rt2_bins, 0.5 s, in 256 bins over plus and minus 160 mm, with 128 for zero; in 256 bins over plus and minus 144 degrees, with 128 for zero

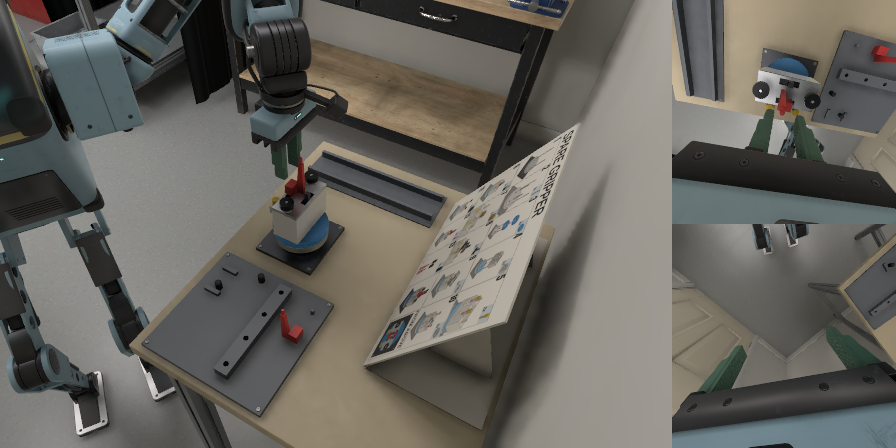R 429 -54 1186, 0 0 -100, 0 100 0, 110. L 331 486 1029, 0 0 -100, 53 -85 0, 28. Base. Camera 904 254 1554, -59 34 -74, 47 88 3

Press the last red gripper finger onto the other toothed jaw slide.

0 128 128 128 128 128 128 0 187 105 141 128 128 128 190 128 128 128
